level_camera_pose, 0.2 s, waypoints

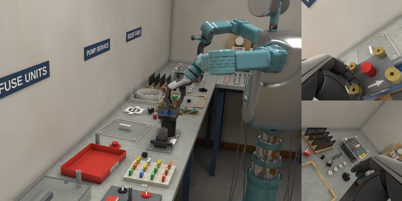R 317 429 2086, 0 100 0, 1 0 100, 96, tips 15 -12 123, 24 105 124, 6 106 125. L 131 519 1513, 1 100 1, 100 -1 4, 16, tips 15 -31 124, 25 -61 126, 6 -63 125. Base. Camera 699, 1 32 95, 100 -4 0
R579607772500600500501500600096t500500500i500500500m500500500 L533630628501600501600499504016t500500500i500500500m500500500 B500500500

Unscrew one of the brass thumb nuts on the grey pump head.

L532630628500600500586499552001t502489497i498508498m500506498
